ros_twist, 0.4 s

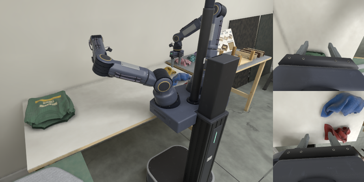R 359 -208 1048, 0 1 -100, -2 -100 -1, 67. L 494 403 1103, 14 -2 -99, -99 10 -14, 70. Base. Camera -612 787 1589, 74 -46 -50, -54 -84 -3

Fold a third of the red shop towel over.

right_twist: {linear: {x: -0.020, y: -0.148, z: 0.006}, angular: {x: 0.00, y: 0.00, z: 0.04}}
right_gripper: {position: 0.070}
left_twist: {linear: {x: 0.000, y: -0.001, z: 0.000}, angular: {x: 0.00, y: 0.00, z: 0.00}}
left_gripper: {position: 0.070}
cmd_vel: {linear: {x: 0.000, y: 0.000}, angular: {z: 0.000}}
